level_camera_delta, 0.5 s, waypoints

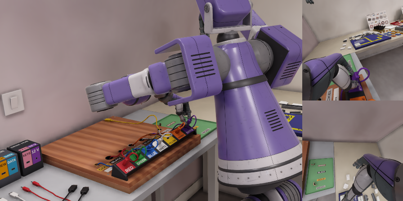R 257 208 1770, 9 88 -47, -21 47 85, 96, tips 15 -12 123, 21 106 124, 4 106 125, -13 107 122. L 126 537 1442, 30 94 -18, -56 2 -83, 7, tips 15 -31 124, 16 -61 126, 7 -45 62, -10 -43 56. Base. Camera 645, -1 29 96, 100 5 0

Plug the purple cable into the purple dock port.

R500500500t500500500 L502500504500498499493t502485495i502515495m500500500r500501501
